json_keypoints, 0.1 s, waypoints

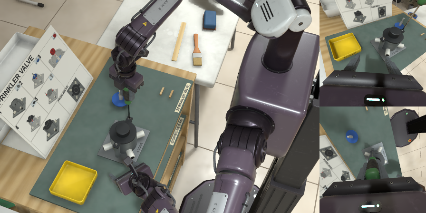R 492 -5 251, 1 0 -100, -96 28 -1, 29. L 421 215 129, 63 -43 -64, -56 -83 0, 76. Base. Camera 91 801 1434, 19 -55 -81, -94 -35 1
{"right": {"points": [491.2, -5.2, 371.3, 515.4, -11.7, 251.4, 468.5, 2.0, 251.2]}, "left": {"points": [345.4, 266.9, 206.2, 394.5, 175.3, 129.4, 448.5, 254.3, 129.3]}, "base": [0.0, 0.0, 0.000]}

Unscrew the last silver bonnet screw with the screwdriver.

{"right": {"points": [491.2, -5.4, 368.0, 501.5, -3.2, 248.0, 481.5, -6.7, 248.0]}, "left": {"points": [347.1, 266.9, 206.1, 396.1, 175.2, 129.4, 450.0, 254.2, 129.1]}, "base": [-0.2, -0.4, 0.000]}
